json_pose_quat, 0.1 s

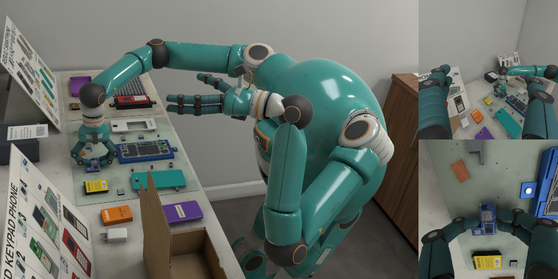R 584 -272 7, 1 0 -100, -98 19 0, 27, tips 0 -23 129, 12 21 130, -12 21 131. L 460 61 402, 63 -78 -7, -78 -63 1, 126, tips 0 75 145, 12 -74 147, -12 -74 147. Base. Camera 876 842 846, -44 -72 -54, -88 47 10
{"right": {"position": [0.584, -0.272, 0.007], "rotation": [0.004, -0.638, 0.770, 0.000], "gripper": 0.027, "thumb": [0.000, -0.023, 0.129], "index": [0.012, 0.021, 0.130], "middle": [-0.012, 0.021, 0.131]}, "left": {"position": [0.460, 0.061, 0.402], "rotation": [0.296, 0.661, -0.313, 0.614], "gripper": 0.126, "thumb": [0.000, 0.075, 0.145], "index": [0.012, -0.074, 0.147], "middle": [-0.012, -0.074, 0.147]}, "base": [0.000, 0.000, 0.000]}

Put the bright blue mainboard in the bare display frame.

{"right": {"gripper": 0.018, "thumb": [0.000, -0.019, 0.129], "index": [0.012, 0.016, 0.130], "middle": [-0.012, 0.016, 0.131]}}
